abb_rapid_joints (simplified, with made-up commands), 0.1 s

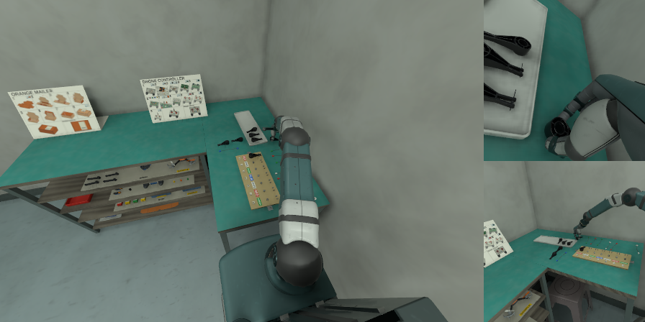R joints 21 67 55 22 3, 778 -257 21, 1 3 -100, 92 -40 0, 14, tips 15 26 124, 16 67 125, 7 44 71. Torso joints 618. Base. Head -14 49. Camera 16 153 746, 64 -16 -75, -25 -97 0
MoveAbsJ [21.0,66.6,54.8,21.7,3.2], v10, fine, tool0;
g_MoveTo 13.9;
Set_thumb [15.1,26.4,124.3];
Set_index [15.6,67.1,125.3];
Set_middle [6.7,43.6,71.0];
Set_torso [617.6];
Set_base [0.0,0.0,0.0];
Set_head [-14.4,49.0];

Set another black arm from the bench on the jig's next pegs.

g_MoveTo 0.0;
Set_thumb [15.8,32.9,122.7];
Set_index [16.3,60.8,123.9];
Set_middle [6.7,43.6,68.0];
